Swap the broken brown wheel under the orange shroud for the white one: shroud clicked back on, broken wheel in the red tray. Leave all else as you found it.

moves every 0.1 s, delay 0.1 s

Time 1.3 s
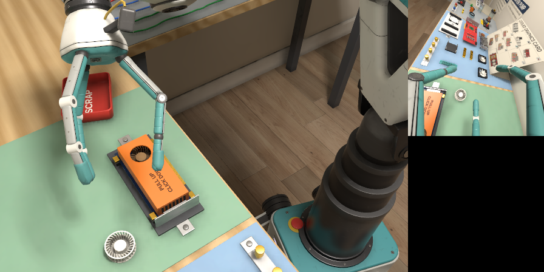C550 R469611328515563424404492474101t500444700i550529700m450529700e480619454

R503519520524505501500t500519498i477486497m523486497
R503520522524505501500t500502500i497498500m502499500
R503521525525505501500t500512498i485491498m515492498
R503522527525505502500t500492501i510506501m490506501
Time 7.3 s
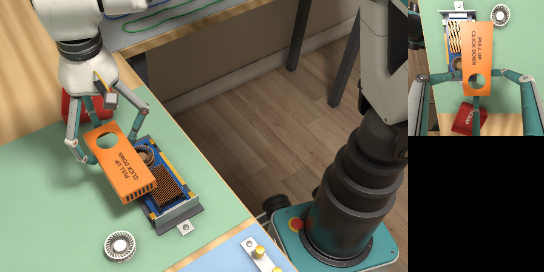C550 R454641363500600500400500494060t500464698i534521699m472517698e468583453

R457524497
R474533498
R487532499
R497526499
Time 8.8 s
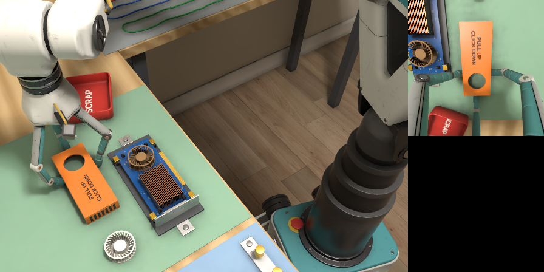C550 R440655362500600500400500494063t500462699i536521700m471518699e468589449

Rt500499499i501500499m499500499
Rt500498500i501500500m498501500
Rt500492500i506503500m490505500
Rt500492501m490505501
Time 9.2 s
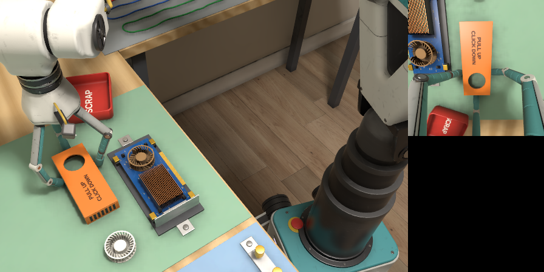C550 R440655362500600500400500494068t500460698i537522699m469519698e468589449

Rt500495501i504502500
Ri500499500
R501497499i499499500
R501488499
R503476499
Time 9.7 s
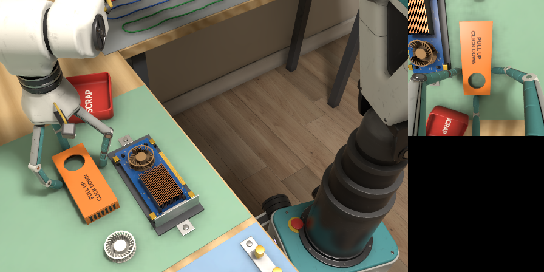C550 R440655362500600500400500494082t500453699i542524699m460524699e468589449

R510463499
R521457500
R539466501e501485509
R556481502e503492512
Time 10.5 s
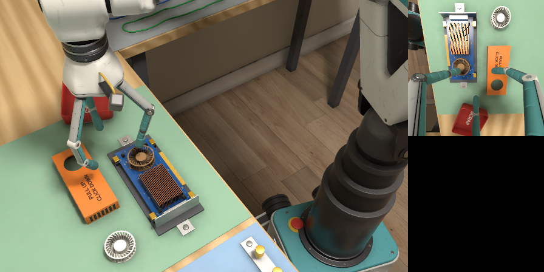C550 R461641363499600500400499494082t500453699i541524699m460524699e468583453

R521524500
R510524499
R504518500
hold
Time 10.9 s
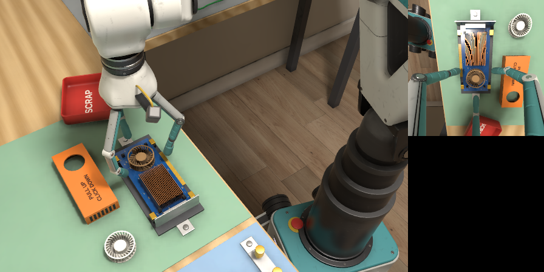C550 R471649363500600500400500494082t500453699i541524699m460524699e469588454

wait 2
R501499499
hold
Rt500506500i495497500m505497500
Rt500511500i490495500m510494500
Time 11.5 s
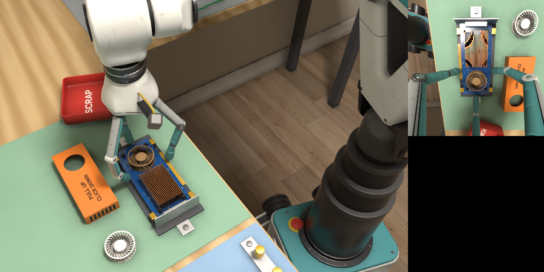C550 R471651363500600500400500494082t500453699i541524699m460524699e469589454

Rt500512500i490494500m510494500
Rt500512500i490494500m510494500
Rt500510500i490494500m509494500
Rt500505499i493496499m507496499
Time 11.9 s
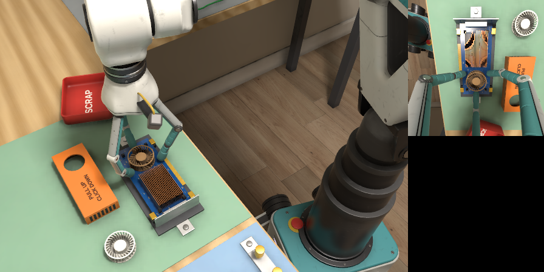C550 R471651363500600500400500494049t500470699i527516699m473515699e469589454

Rt500501500i499500500m501500500
Rt500506499i493496498m507496498
Rt500515497i482490495m517490495
Rt500522493i472484490m528484490
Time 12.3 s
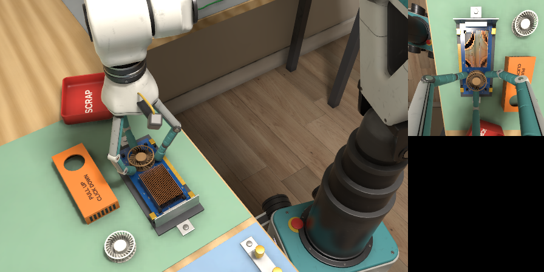C550 R471651363500600500400500494044t500472699i526515699m475514699e469589454

R501494499t500521493i472484490m528484490
R501485499
R499478502500502500500i472483490m528485490
R496476506500504500500t500519495
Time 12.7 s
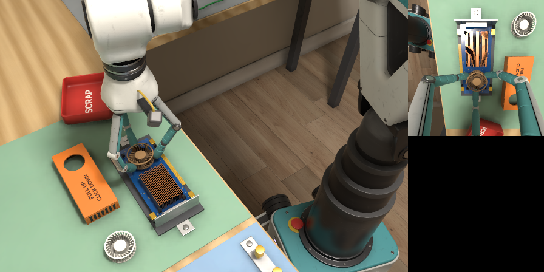C550 R471649363500600500400500494042t500475698i524515699m476513699e469588454

R491481514500509500500
R484488523500514500500
R479494530500520500500
R476498535500523500500m529486490
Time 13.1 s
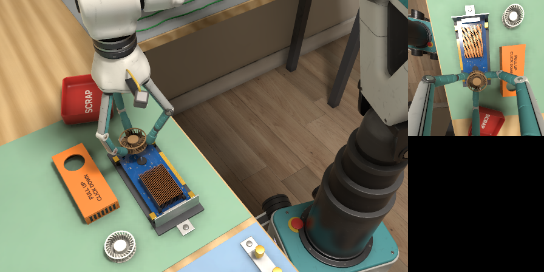C550 R467643368500600500400500505042t500475698i524515699m476514699e470584457

R474499537500524500500
R474499538500524500500e517496535
R473499539501525500500
R473499539501525500500
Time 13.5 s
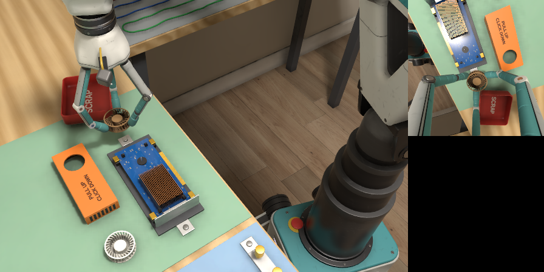C550 R458643380500600499405501532042t500475698i525514699m476514699e475584468

R474499539501525501500
R474499538500525501500
R474499537500524501500
R475498536500523500500
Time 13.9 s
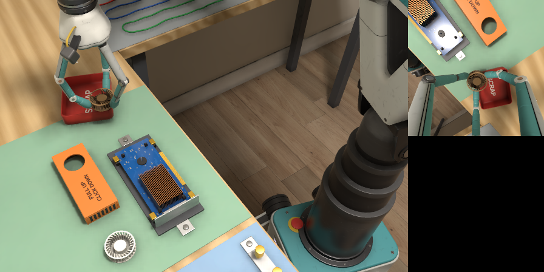C550 R449643394500600500419500558042t500475698i525514699m476514699e480583478

R478499532501520500500i471484490m529486490
R483501525501516500500
R490502515501510501500
R495502507500506501500
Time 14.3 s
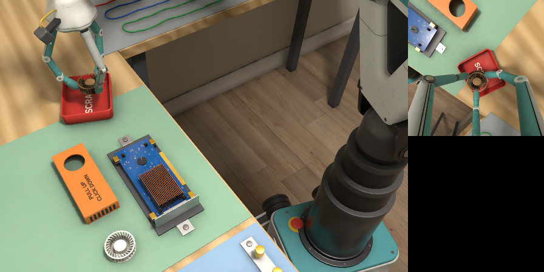C550 R442643404501600500433500575042t500475698i525515699m476514699e484582484

hold
hold
hold
R502507498500499500500
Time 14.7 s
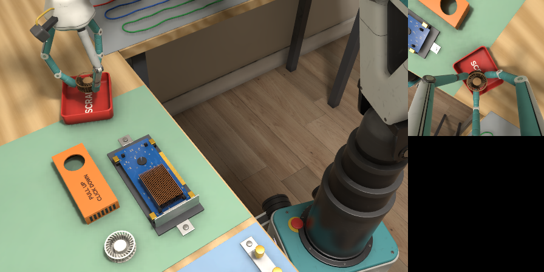C550 R441644405500600500436500577042t500475698i525515699m476514699e485583485

R502515497500498500500t500518495i470485489m529487490
R502522497e501506500
R501523497
R501521499
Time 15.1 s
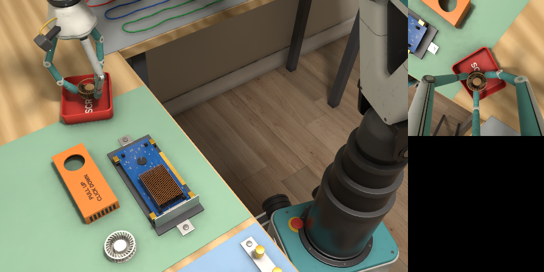C550 R441649405500600500435500576042t500475698i525515699m476514699e485584484

R501516499
R501510500
hold
hold
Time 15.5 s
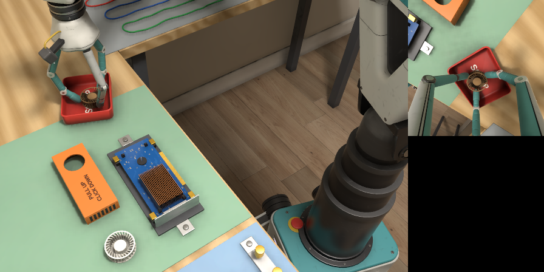C550 R441655404500600500435500576042t500475698i525515699m476514699e486586485

Rm530488489
hold
hold
R501499499t500509498i485492496m515493496
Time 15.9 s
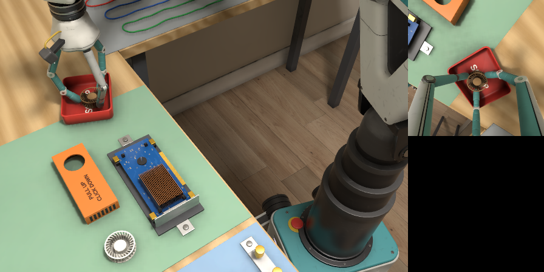C550 R441655404500600500435500576043t500474698i525515699m476515699e486586485

Rt500499500i499500500m500499500
Ri501500500m499500500
Rt500499500i501501500m499501500
Rt500498500i501501500m499501500
Rt500497500i502501500m498501500
Rt500497500i502501500m498501500
Rt500497500
R501493499t500494501i504502500m496502500
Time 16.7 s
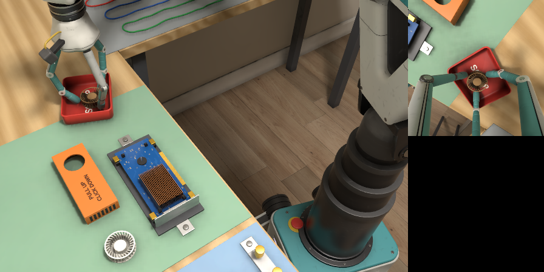C550 R441655404500600500435500576050t500470698i528517699m473516699e486586485

R501484499t500491501i506503500m493504500
R502474498t500492501
R503469495499500499500
R505472485496500497500
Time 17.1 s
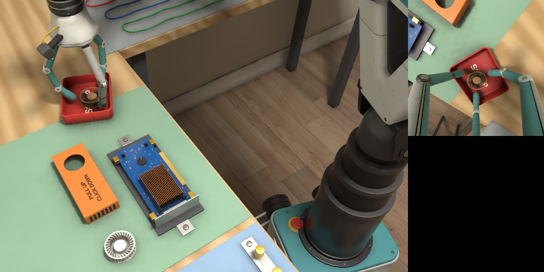C550 R441650404500600500435500576066t500461699i534520699m466520699e485584484

R508480470492501493500
R511488456488501489500
R513493447485501487500e487504482
R514495445483501486500
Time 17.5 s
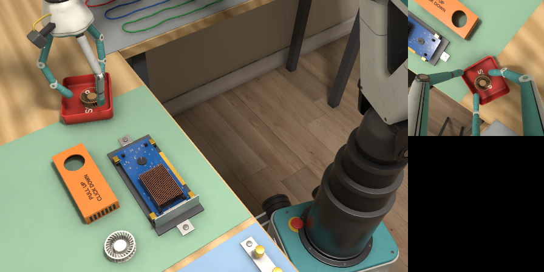C550 R443644396506600492436510576067t500460699i534520699m466520699e483583481

R513496446482502486500
R513497447481502485500
R514498445481502485500
R515499442481502485500
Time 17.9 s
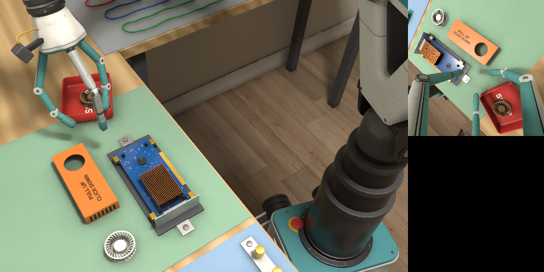C550 R448642377522594473441534573067t500460699i534520699m466520699e479586475

R516499439482502485500
R517500437482501486500
R517500436483501487500e492522472
R517501438484501488500e493522472
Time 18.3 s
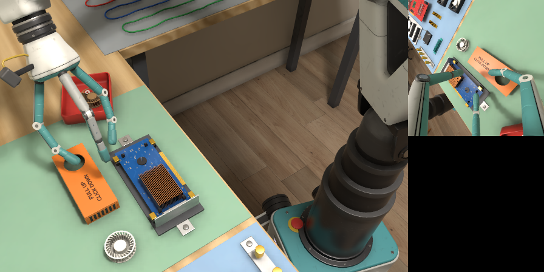C550 R454642356536581454450558564067t500460699i534520699m466521699e475593467

R516501441486502489500e494521471
R514501449488502491500e496520474
R512501459491501493500
R508500473494501496500
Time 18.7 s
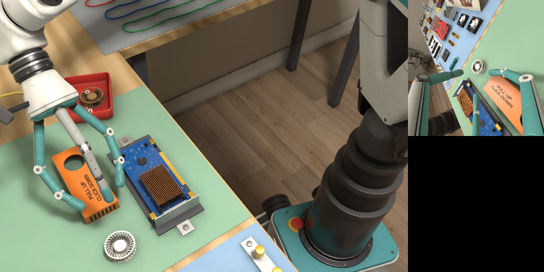C550 R459641335546567441459574553067t500460699i534520699m466521699e473600457

hold
R502499494
R501498499499500500500
hold
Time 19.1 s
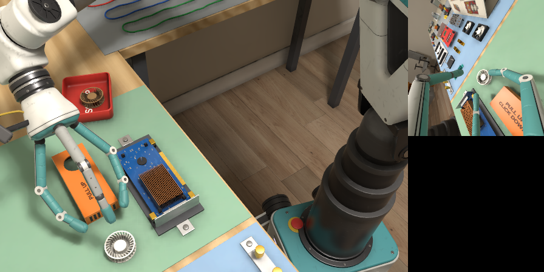C550 R461641328547562438463578550067t500460699i534520699m466521699e473602453

hold
R505506495
R509513489
R513521484
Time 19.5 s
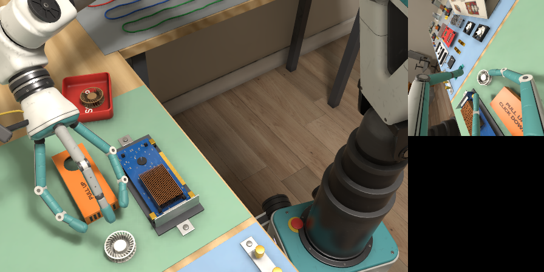C550 R462642328548562437463579549067t500460699i534520699m466521699e473603452

R514523483
R513521484
R512518486
R508512490
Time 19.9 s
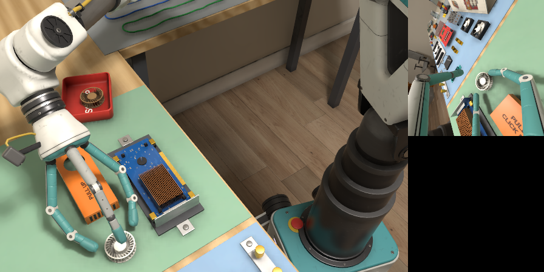C550 R465649323548562437463579549067t500460699i534520699m466521699e473607450

hold
hold
hold
Rt500503500i498499500m502498500
Rt500505500i496498500m507496500
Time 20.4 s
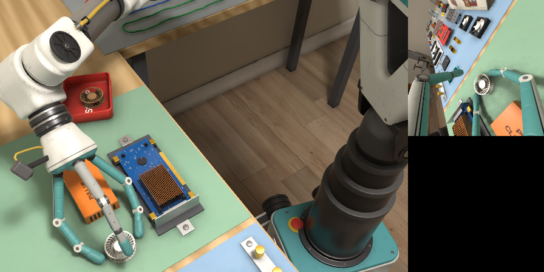C550 R467652321548562437463579549067t500460699i534520699m466521699e473608448

Rt500505500m504497500
Rt500505500i496497500m504498500
Rt500505500i496497500m503498500
Ri496497500
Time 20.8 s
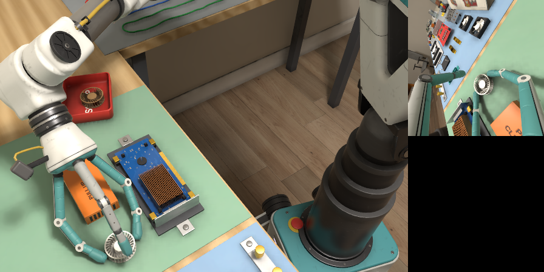C550 R467652321548562437463579549057t500466700i530518699m470517699e473608449

Rt500503499i496498499m504497499
Rt500509498i487493497m512493497
Rt500515496i479489494m521488494
Rt500514496i478489494m522489494
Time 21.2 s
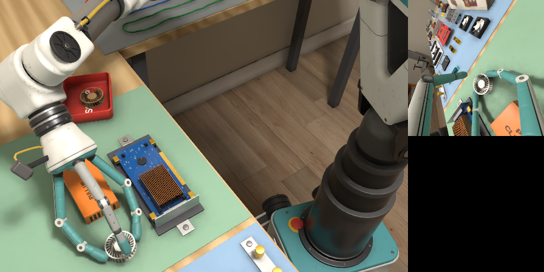C550 R467652321548562437463579549048t500472699i528515699m472514699e473608449

Rt500491502i499504501m501505501
Rt500486504i499507502
R501497500i499508501m501509501
R501489500i497504500m502504501
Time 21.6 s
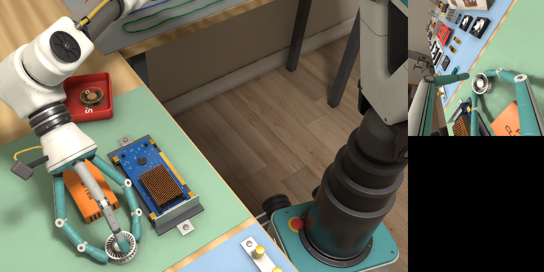C550 R467652321548562437463579549048t500472699i528514700m472514699e473608449

R501480500m503502500
R502471501
R503467506500501500500i497499499m504499499
R505472520500503500500i496499499m504498499
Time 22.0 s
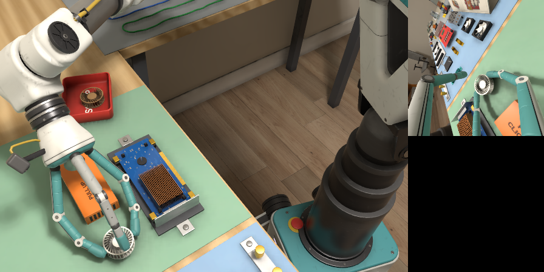C550 R467647321547562437463579549053t500470700i528518700m471519700e473606449

R506480536500506500500i496498499m505498499e510488543
R508489551500509500500i496498499m505497499
R509495559500510500500i495497499
R510498563500511499500m505497499
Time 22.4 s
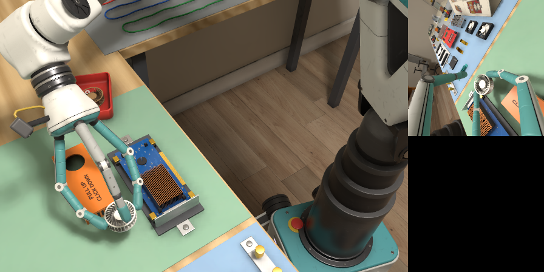C550 R468640330544562435465579551052t500470700i528517700m472517700e475602461

R510499564500510499500i494497499m506498499
R510500561500510499500m506498499
R509500554500509500500
R507507538i494498498m507498499
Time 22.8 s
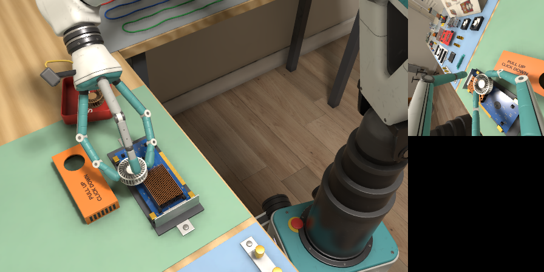C550 R470639354534561429473579555050t500470700i528515700m472516700e491598488

R504512522501503500500i493498498
R502512509
Ri493499499
hold
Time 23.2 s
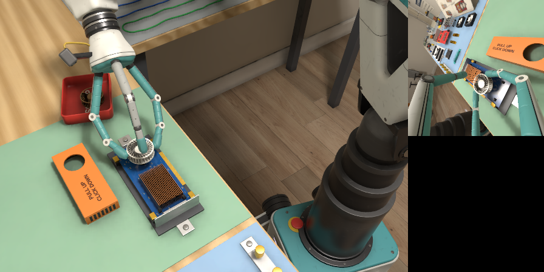C550 R471643362531562428476579557049t500470700i528515699m472515700e496597493

Rm508498498
Ri492499499
hold
Ri491500499
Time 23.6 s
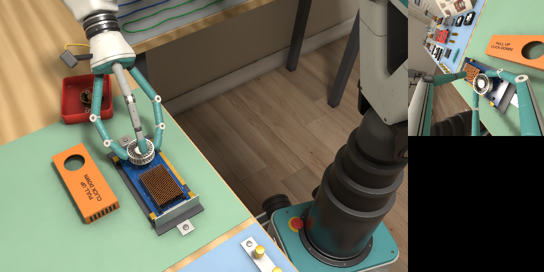C550 R471643362531562428476579557049t500470700i528515699m473515700e496597493

R501500499m508499499
R501505499
R501510499
R501513500i491498498m509499498
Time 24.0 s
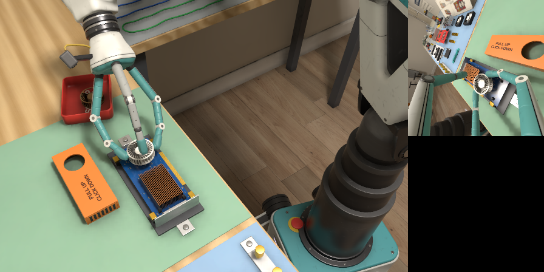C550 R471644362531562428476579557050t500470700i528516700m472515700e496597493

R501513500i490498498
R501509500m509499498
hold
Ri489499498m509499498
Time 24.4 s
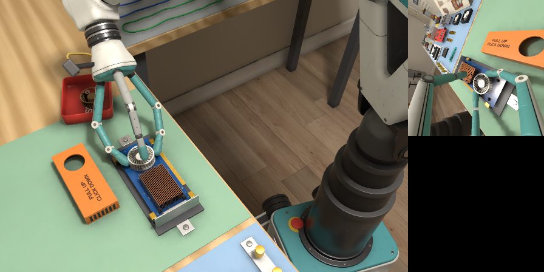C550 R471648362532562428476579557049t500470700i528515700m473514699e496599492

hold
Ri489500498
Rt500499500m509501499
Rt500494500i494504499m504504499
R501498499t500488500i501508499m498508499
Rt500484500i508512499m491513499
Ri510512499m488512500
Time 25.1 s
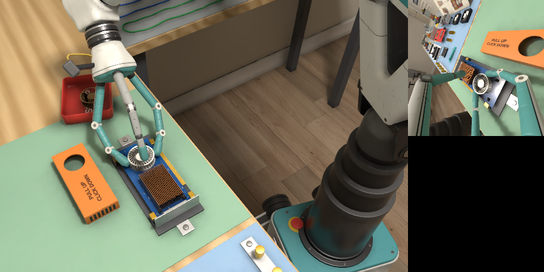C550 R471648362531562428476579557055t500463700i528516699m472516699e496599492

Ri511506500m488505501
Ri510505501m490504501
Ri509504501m492503501
Ri508504501m493503500
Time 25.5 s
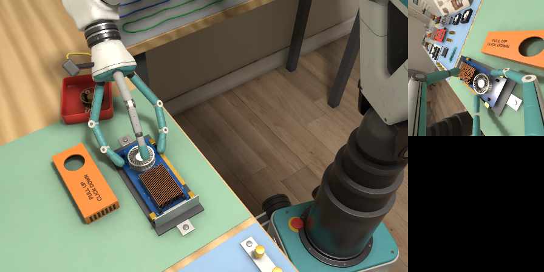C550 R471648362531562428476579557080t500452700i538524698m461524699e496598492

R502498499i503500500
R502489499i502500500m495504500
R501479499m499501500e499490502
R497474499501498502500i499499500m503498500
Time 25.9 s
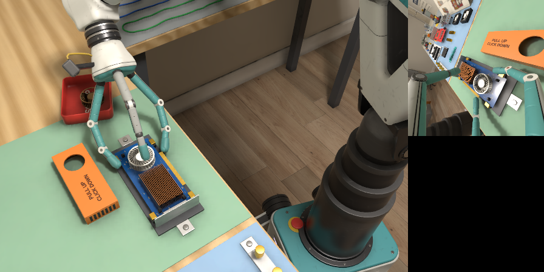C550 R471647362532562428476578557088t500452700i544526699m455527699e496598492

R494476498502495504500
R490482497504490507500i498499500
R488488496506486510500i499499500
R486493496507483513500
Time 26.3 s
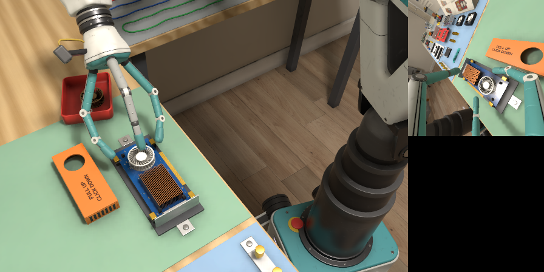C550 R469640362532564431470576557085t500452700i543525699m457525699e493595490

R485495496508481514500
R484497496509481514500
R486497496509481514500
R487498496509481514500
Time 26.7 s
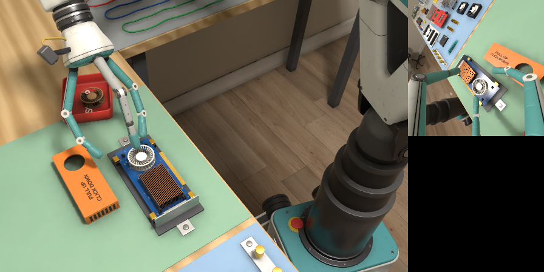C550 R464639362535575444448566555085t500452700i543525699m457525699e485594481

R489498496508481514500
R488498496508481514500
R488499495509481514500
R487500496509482514500
